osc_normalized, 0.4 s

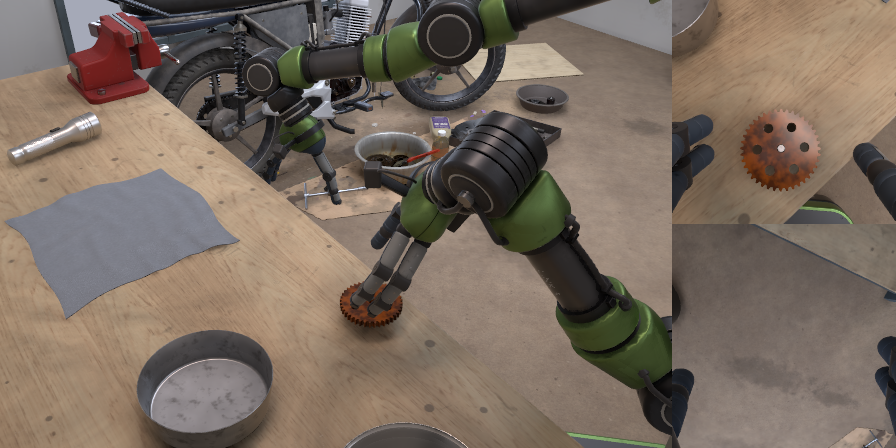R 679 -303 790, 4 0 -100, 96 -29 4, 126, tips 0 -75 146, 12 74 147, -12 74 147. L 487 162 982, 50 0 -87, 0 -100 0, 100, tips 0 59 146, 12 -58 147, -12 -58 147. Camera 429 787 1488, 14 -81 -58, -99 -16 0

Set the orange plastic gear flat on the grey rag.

[0.000, 0.000, 0.000, 0.000, 0.000, 0.000, -1.00, 0.000, 0.000, 0.000, 0.000, 0.000, 0.000, 0.000, 0.000, 0.000, 0.002, -0.010, -0.176, 0.001, 0.002, -0.014, -0.42, 0.000, -0.027, 0.000, 0.000, 0.039, 0.000, 0.000, 0.039, 0.000]
